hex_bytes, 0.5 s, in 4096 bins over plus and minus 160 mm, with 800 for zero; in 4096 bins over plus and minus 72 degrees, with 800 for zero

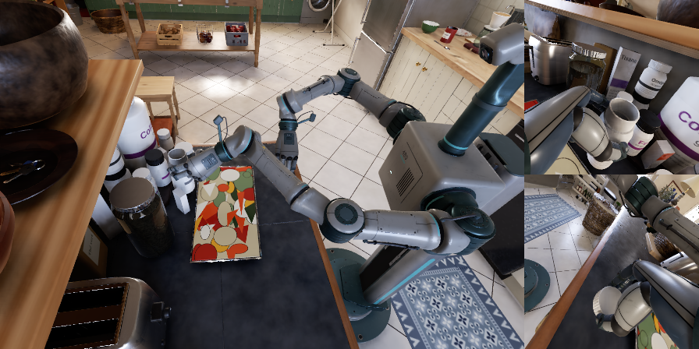R 135 640 632, -1 100 0, 2 0 -100, 49, tips 16 14 123, 21 76 123, 4 79 123, -12 73 119, -28 71 108. L -215 570 552, -73 56 39, 47 1 88, 59, tips 15 -10 123, 24 -83 123, 7 -84 123, -8 -28 66, -17 -31 57. Camera 717, 5 73 68, 100 -6 0

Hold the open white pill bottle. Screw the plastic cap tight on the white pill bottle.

8E07414087F9807715A217F57CC81B80082080880081780E80380E802800800800705A4C4717177FA89686B80C7F87F88008008008008008008027F17E2800800800
